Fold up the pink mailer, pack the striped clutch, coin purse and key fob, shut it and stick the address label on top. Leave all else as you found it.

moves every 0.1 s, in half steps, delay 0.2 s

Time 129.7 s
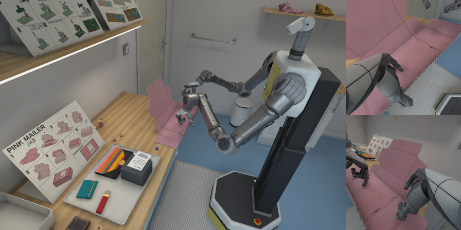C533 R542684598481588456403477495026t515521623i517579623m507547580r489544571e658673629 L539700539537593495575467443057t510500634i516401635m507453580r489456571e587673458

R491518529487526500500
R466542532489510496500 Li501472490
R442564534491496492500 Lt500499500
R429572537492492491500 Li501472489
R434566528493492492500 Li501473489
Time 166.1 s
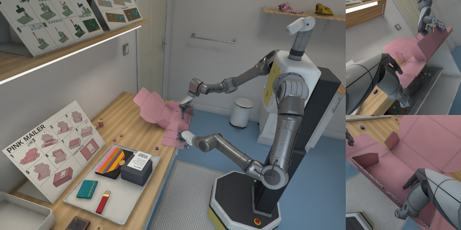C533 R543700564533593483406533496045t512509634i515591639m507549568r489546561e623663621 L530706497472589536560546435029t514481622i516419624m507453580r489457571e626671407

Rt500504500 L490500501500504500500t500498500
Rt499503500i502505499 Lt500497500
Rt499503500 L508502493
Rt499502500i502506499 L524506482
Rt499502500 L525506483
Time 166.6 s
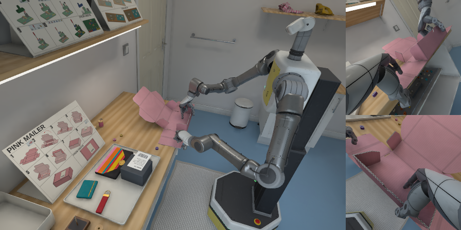C533 R543700564533593483406533497043t512511634i515593638m507549568r489546560e623663621 L527706497473589537557546432030t514482622i516419624m507453580r489457571e620667404

Rt500502500 L515502493t500501500
L503500500
hold
hold
L499506498498492501500
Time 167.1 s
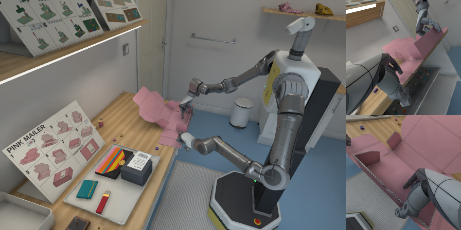C533 R543700564533593483406533496044t512511634i515593638m507549568r489546560e623663621 L531707494473589537557546432028t515480622i516419624m507453580r489457571e624666401

L496514493498478507500
L488514495498478507500
L476508502497488503500
Rt499502500m500500501r500500501 L467502507
Rt499502500 L468498509
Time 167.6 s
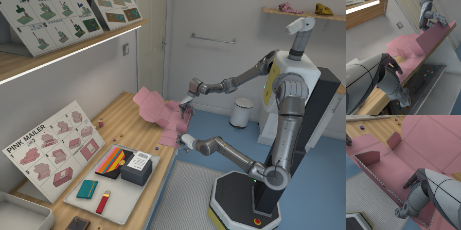C533 R543700564533593483406533496044t512511634i515593638m507549568r489546560e623663621 L529709492467588534563547438028t515480622i516419624m507453580r489457571e631674409

Rt499502500 L481490506500500500500
Rt499502500 L494478502500504500500
Rt499502500 L500468500500506500500
Rt499502500 L500462503500506500500
Rt499502500 L495454510500508500500
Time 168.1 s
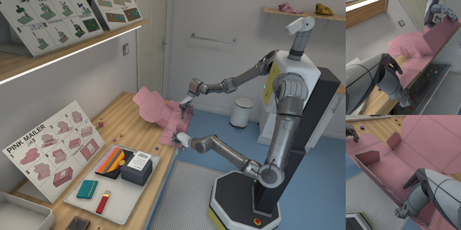C533 R543700564533593483406533496044t512510634i515592638m507549569r489546561e623663621 L523707494467588533563547438028t515480622i516419624m507453580r489457571e626673411

L492446518500510500500
L492444525500512500500
L495446531500512500500
L497448537500512500500
L501450541500512500500
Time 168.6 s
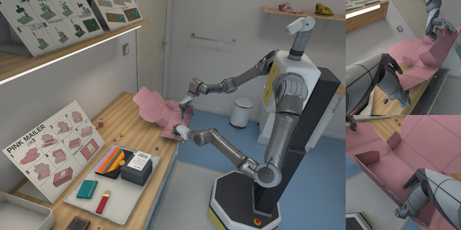C533 R543700564533593483406533496044t512510634i515592638m507549569r489546561e623663621 L522694497469588535558547433029t514481622i516419624m507453580r489457571e617667405

L502454546500512500500t500498500
L504458547502510499500
L505462551e471510530
L507470554500502500500t500498500e478524545
L508474559t500497499
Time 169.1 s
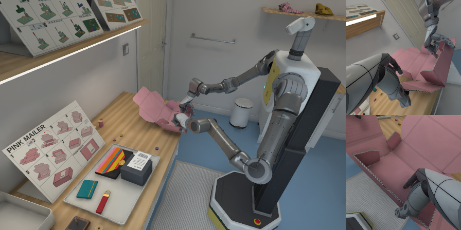C533 R543700564533593483406533496044t512510634i515592638m507549569r489546561e623663621 L522681508473588539550547427029t514482622i516419624m507453580r489457571e605663406

L510476560
L512484560503500500500
L515494561505500503500
L515504561
L512512560
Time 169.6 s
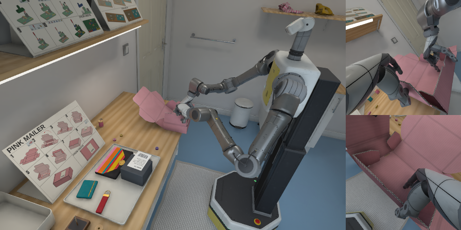C533 R543700564533593483406533496044t512510634i515592638m507549569r489546561e623663621 L525675524473588539550548427028t515480622i516419624m507453580r489457571e600669419

L508520559501500502500
L504528557t500499501
L500538552
L497546545
L495522515
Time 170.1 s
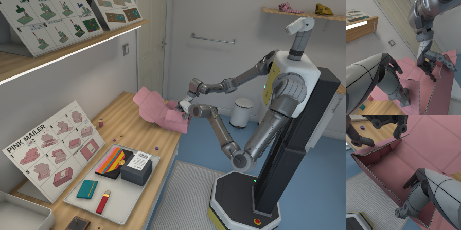C533 R543700564533593483406533496044t512510634i515593638m507549569r489546561e623663621 L527678539472587541549550428028t515480622i516419624m507453580r489457571e601676434

L496482474
L496464443t500501500
L494468429
L496480425t500502500
L501488425t500502500
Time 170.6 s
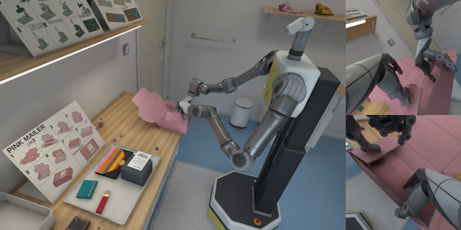C533 R543700564533593483406533496044t512510634i515592638m507549569r489546561e623663621 L526679539471587541549550428026t515478622i516419624m507453580r489457571e601676433

L515494429t500502500
L531502431
L544504438499502496500
L557502446498502491500
L544498465498502491500
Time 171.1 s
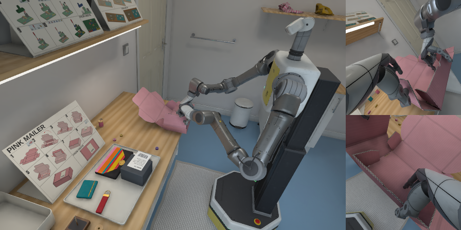C533 R543700564533593483406533496044t512510634i515592638m507549569r489546561e623663621 L529676519471586541549550428029t515481622i516419624m507453580r489457571e607669414

L519498486499502496500t500499500
Rt499502500
Rt499502500
Rt499502500
Rt499502500 Lt500501501i500498502m500500501
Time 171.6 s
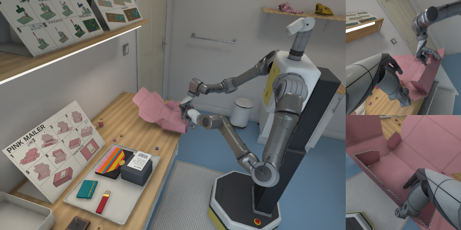C533 R543700564533593483406533496044t512510634i515592638m507549569r489546561e623663621 L538676510476588541550547427028t515481622i516419624m507453580r489457571e613665404

Rt499502500 Lt498506507i501490508m499498514r500501506
Lt496517512i504480512m498485537r499500527
Lt495523510i504475508m499453550r498472553
Lt496522503i506482502m501440537r499441552
Li505492500m502453515r500433528
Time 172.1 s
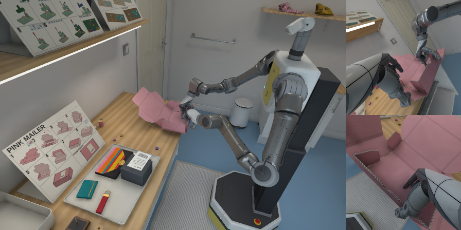C533 R543700564533593483406533496044t512510634i515592638m507549569r489546561e623663621 L538676510476588541550547427053t512492633i519401635m505446609r488459591e613665404

Li504498499m501477501
Lr501483497
Lt500499500i501500500m500500499
L499500508494496490500t501495501i500506501m500505500r500503499
L499496520483488475500t501494500i500508501m500506500r500507500
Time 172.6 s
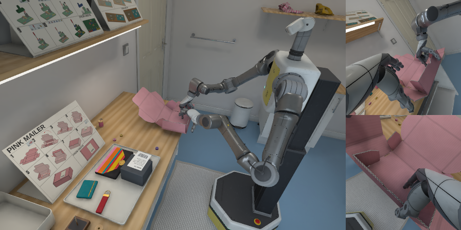C533 R543700564533593483406533496044t512510634i515592638m507549569r489546561e623663621 L538676510476588541550547427104t509510633i525388634m506388635r488388631e613665404

L498494528477482467500t501495500m500506500
Rt499502500 L500494531474482464500t501496500i500505500m500505500r500506500
Rt499503500 L502494530474482464500t500498500i500501500m500501500r500505500e420494564
Rt499503500 L498494528477482464500t500492501i500504500m500502500
Rt499503500 L498494528476482463500t500498500i500501500m500502500
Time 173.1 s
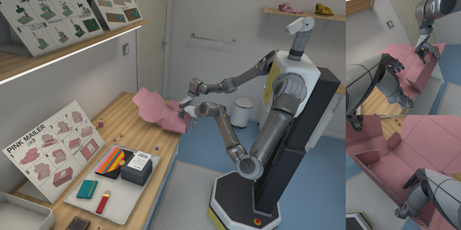C533 R543700564533593483406533496044t512510634i515592638m507549569r489546561e623663621 L539676515496597523568519429088t510502634i525398636m506397635r488396631e600666414

L498494528474482464500t500496500i500502500
L498496528474482464500t500492500i500505500m500504500
L498496528476482466500t500501500i500499500m500501500
L496500530482488473500i500498500
L495508534
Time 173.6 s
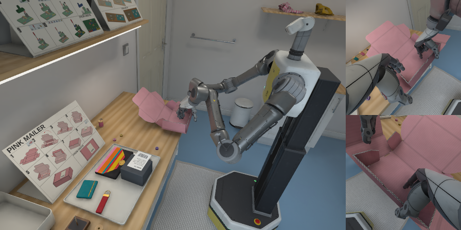C533 R543700564533593483406533496044t512510634i515592638m507549569r489546561e623663621 L540675522528596503579478443076t511494634i525402636m506400635r489398631e580661432

L493512538
L492512536m500499500
L493514535
L495518531
L498524525
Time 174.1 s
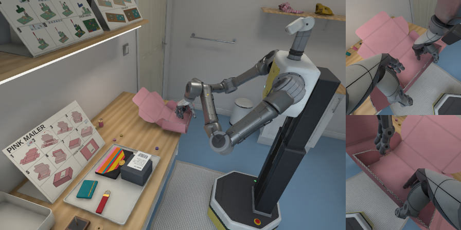C533 R543700564533593483406533496044t512510634i515593638m507549569r489546561e623663621 L538677531537593499579468447083t511499634i525399636m506399635r489398631e573659444

L500532518
L502536514
L503538513
L503538513
L503538513
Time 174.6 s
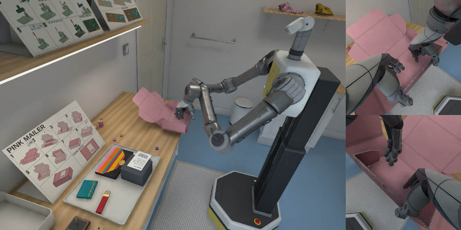C533 R543700564533593483406533496044t512510634i515593638m507549569r489546561e623663621 L538685537536593499579468447083t511499634i525399636m506399635r489398631e574661449

L503538510
L501540504
L498536501
L497530500
L494526500
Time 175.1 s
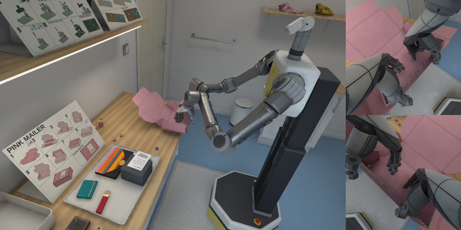C533 R543700564533593483406533496044t512511634i515593638m507549569r489546561e623663621 L539696540536593499579468447083t511499634i525399636m506399635r489398631e578665450

L493524501
L494518500
L499516498499498498500r500497501
Rt499501500i501506499 Lm500495501r499495501
Rt499501500 Lm499493502r499494501
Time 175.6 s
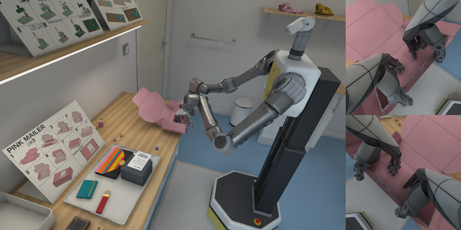C533 R543700564533593483406533496043t512511634i515594638m507549569r489546561e623663621 L537700540535594499579470447081t511499634i525399636m507403634r489402631e579666450

Rt499501500 Lr499493501
R510514499t499499501i501507499m500499502r500499501 Lm499491501r499492500
R511494498t498490501i502512498m500499505r500498505 Lm499490501r499491500
R514460501t497486501i501515497m500500506r500497507 Lm499489501r498490500
R517418507t497482498i501514496m500500507r500498507 Lm499488501r498488500
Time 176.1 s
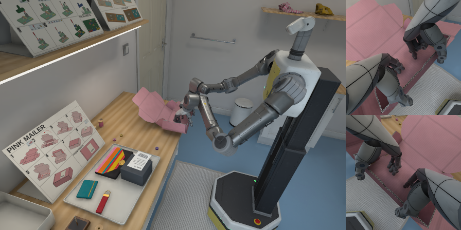C533 R544700564534593483406534496046t512510635i515597638m507548570r489546562e623663621 L537700540534594500580471447081t510499634i525399636m507404635r489403631e579666450

R514400525m500500506r500500505 Lm499487501
R505404546m500499505 Lm499486501r498487499
R488430550498488501500 L500516497m498486500r498486499
R470464539497468508500 Lm498485500
R461482528495456512500 Lr498486498
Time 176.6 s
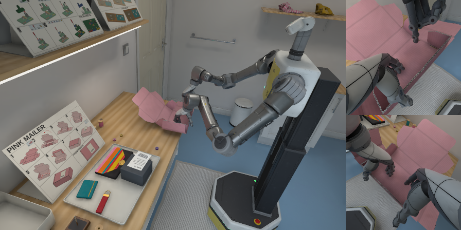C533 R546679571536592483407536495071t509490633i517608636m507547580r489544571e620657627 L537700540534594500580471447082t510499634i525399636m507403635r489402632e580666450

R459488522495454515500 Lm499486500r498486498
R460488521495456515500 Lm499487500
R461488523495456515500
R461488525496454517500 Lm500488501r498492499
R460490524496454517500
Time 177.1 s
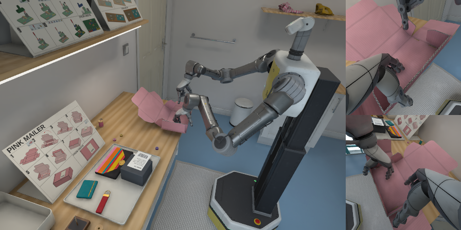C533 R536674578530595493413524456071t509490633i517608636m507547581r489544571e617648632 L537700540533594500580472447084t510499634i525399636m506398635r488396631e580666450

R460490524495456515500 Lr499493500
R461490523495456515500 Lm501489501r499494500
R463490524496456517500 Lt500499500r499495500
R463490524496454517500
R460488524495454515500 Lr499496500
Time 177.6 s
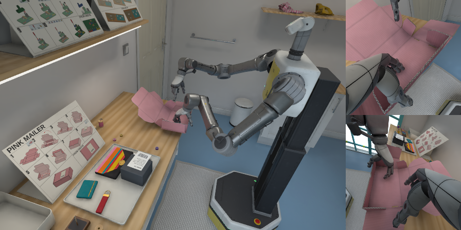C533 R525672585517599499438510422071t509490633i517608636m507547581r489544571e611640634 L537700540533594500580472448084t510500634i525399636m506398635r488395631e580666450

R461488523495456515500
R472492516498468513500 Lt500499500r499497500
R488498508498486507500 Lr499497500
Lr499498500
hold
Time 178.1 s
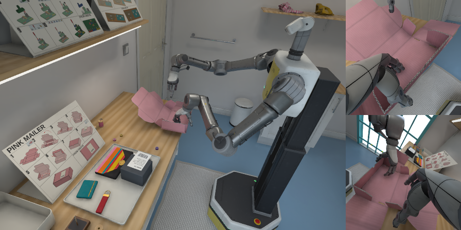C533 R515669591504600499469500405071t509490633i517608636m507547581r489544571e602632631 L537700540533595500580472448084t510499634i525399636m506399635r489396631e580666450

Lr499499500
R500500500m500500501
Ri503505499m499502514r500498507 Lr499500500
Ri506505499m498516537r499500528
Ri507504499m499548549r498528554 Lr498501501
Rm501560537r498559551
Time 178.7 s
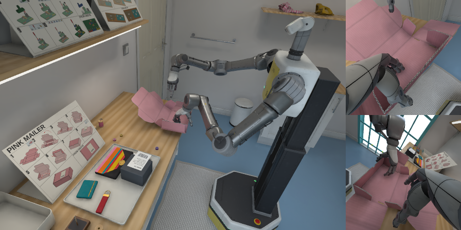C533 R515669591504600498469500405072t509490633i518610635m506547590r489542576e602632631 L537700540533594500580472447084t510499634i525399636m506399635r489396631e580666450

Rm502546515r500566527 Lt500498500r499502501
Ri501503499m501522501r501542504
Rr501518498
Rt500502501m500501500r501502499 Lm501490501r499501501
R500510500502498499500t501506501i501500500m500495501r500496500 L503518497t500498500m500497500r500504500
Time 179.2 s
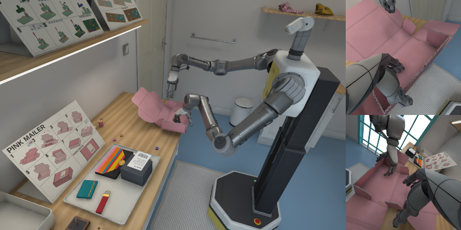C533 R515669591504600498469500405104t509490633i524609636m507611635r488610632e602632631 L537700540533595500580472447083t511498634i525399636m506399635r489396631e580666450

R497524500t501507501i500498500m500494501r500495500 L502518499t500494500i500502500m500501500r500508500
R496532498500498500500t500503501m500496500r500495500 L502518499t500489500i500505500m500502500
R499534498500498503500i500501499m500496499r500495500 L503516497t500489501m500501501
R499532498500498503500t500499499m500496499r500495500 Lt500492500i500505500m500502500
R499532498501498502500t500499499m500495500r500495500 Lt500496500m500502501r499508501
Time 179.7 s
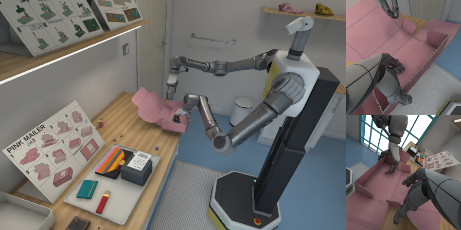C533 R514675591505600499470500405092t510496635i524603637m506606636r488606631e602633629 L536701541533594500580472447073t512492634i525403636m507404634r489400630e579666450

R499532498501496502500t499495498i501509497m500495500r500495500 Lt500498500
R499532498m500495500r500495500 Li500499500
R500534497m500495500r500495500 Lt499500500r500503500
R502534499m500495500r500495500 Lm499501501
R504534499t500499500m500495500r500495500 Lt499500500
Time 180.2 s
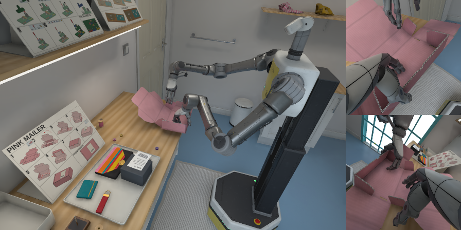C533 R514684591503600499473500404095t509491633i525607636m506598635r489598631e602636627 L536701541533594500580472447069t512491634i525406636m507405634r488408631e579666450

R504532499m500495500r500495500 Li500499500
R502526499m500495500r500495500 Lm500500502
R502516499m500495500r500495500
R503510497m500495500r500495500
R502510499m500495500r500495500
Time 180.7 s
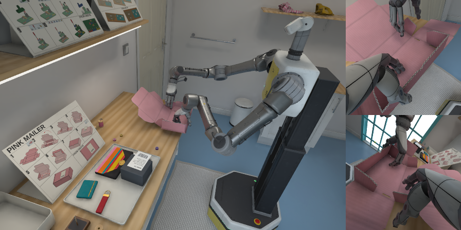C533 R514693591503600499472500404092t509490633i525607636m506590635r489590631e602639624 L536701541534594500580471447071t512492634i525404636m507405633r489409631e579666450

R503510500m500495500r500495500 Lt500500501
R503508500m500495500r500495500
R502506499m500495500r500495500 Lt500499500
Rm500495500r500495500
Rm500495500r500495500
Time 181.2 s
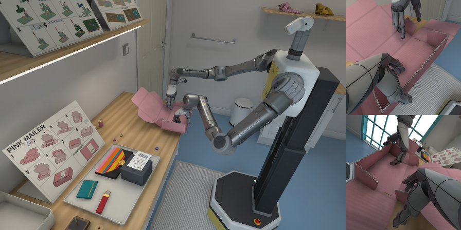C533 R514696591503600499472500404088t509490633i525607636m506582635r489582631e603640623 L536701541534594500580471447073t511494634i525404636m507404634r489409631e579666450

Rm500495500r500495500 Lt500499500
Rm500495500r500495500
Rm500495500r500495500
Rm500495500r500495500
Rm500495500r500495500
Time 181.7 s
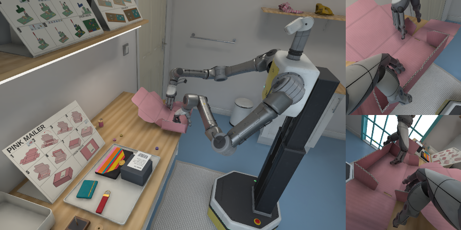C533 R514696591503600499472500404084t509490633i525607636m506574635r489574631e603640623 L536701541534594500580471447072t511493634i525404636m507404634r489409631e579666450

Rm500495500r500495500
Rm500495500r500495500
Rm500495500r500495500
Rm500495500r500495500
Rm500495500r500495500
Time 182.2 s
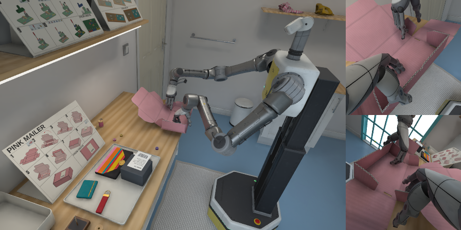C533 R514696591503600499472500404080t509490633i525607636m506566635r489566631e603640623 L536701541534594500580471447072t511493634i525404636m507404634r489409631e579666450

Rm500495500r500495500
Rm500495500r500495500
Rm500495500r500495500
R507500499502500509500t500508502i500502500m500500499r500517500
R516500497505500525500t501519503i500496501m500498498r500523500
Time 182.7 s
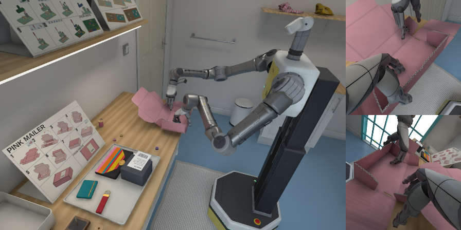C533 R514696591503600499472500404076t509490633i525607636m506558635r489558632e603640623 L536701541534594500580471447072t511493634i525404636m507404634r489409631e579666450

R523500496507500533500t501529502i499489502m500496497
R525502495507500536500t501531500i499485503m500493497
R522506495507500536500t498489498i500504498m500500502r500494499
R519508494507500536500t497483498i501508497m500502503r500494500
R520508493507500536500t498486498i501510497r500494500
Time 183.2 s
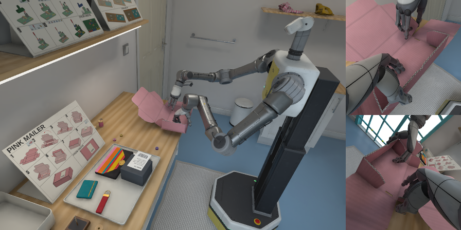C533 R517696591478597505472499404037t514521636i524597639m506552632r489580632e615649630 L536701541534594500580471447072t511493634i525404636m507404634r489409631e579666450

R522508495507500536500t500498499r500495500
R519510494509500538500t501503500i500506498r500494500
R517512496509500538500t501505500i500505498r500494500
R516514494507498536500t501505500i500507498r500495500
R516514494509498538500t501506500i500509498r500494500
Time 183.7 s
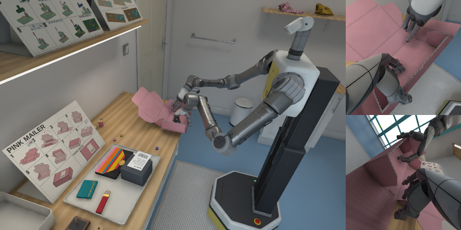C533 R521698590447584512473497404058t511505634i524603637m506555635r489569632e633660633 L536701541534594500580471447072t511493634i525404636m507404634r489409631e579666450

R516518494509500538500t501506500r500494500
R517524496507500536500t501507500r500494500
R513518497508500528500t501508500r500494500
R506508498t501507500r500495500
R502504499501500504500t501507500
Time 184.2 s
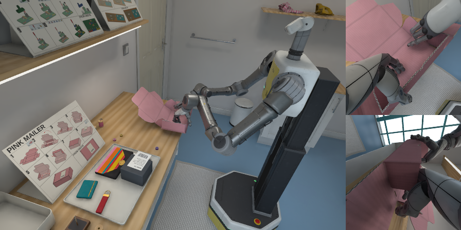C533 R524702589423562516475495403052t513515634i524612635m506555635r489560632e650671629 L536701541534594500580471447072t511493634i525404636m507404634r489409631e579666450

Rt501506500
Rt501506500
Rt501505500
Rt501505500
Rt501505500
